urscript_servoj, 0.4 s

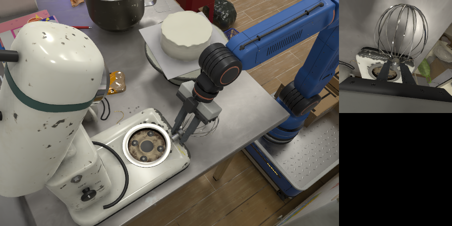R joints 5 5 94 5 57 -12, 966 -107 59, 41 4 -91, -9 100 0, 33. Camera 1246 199 845, -32 -42 -85, -83 55 4
servoj([0.0812, 0.0883, 1.6478, 0.0902, 0.9867, -0.2069])
rq_move(189)

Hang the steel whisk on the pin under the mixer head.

servoj([0.0800, 0.0868, 1.6450, 0.0896, 0.9913, -0.2049])
rq_move(254)
